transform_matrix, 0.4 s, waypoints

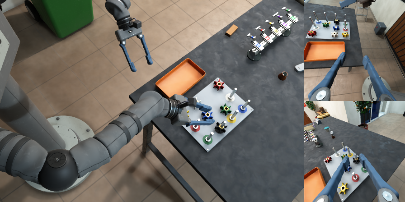R 819 -93 976, 86 12 -50, 14 -99 0, 34. L 564 136 947, 40 -65 -64, -85 -53 1, 60. Camera 590 -486 1846, 2 45 -89, 100 3 4
right matrix: 0.494 0.142 0.858 0.819 0.071 -0.990 0.123 -0.093 0.867 0.000 -0.499 0.976; gripper: 0.034
left matrix: 0.342 -0.849 0.403 0.564 -0.541 -0.528 -0.654 0.136 0.768 0.005 -0.640 0.947; gripper: 0.060

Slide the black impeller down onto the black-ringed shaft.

right matrix: 0.495 0.142 0.857 0.819 0.071 -0.990 0.123 -0.093 0.866 0.000 -0.500 0.976; gripper: 0.058
left matrix: 0.342 -0.849 0.403 0.564 -0.541 -0.529 -0.654 0.136 0.768 0.006 -0.641 0.947
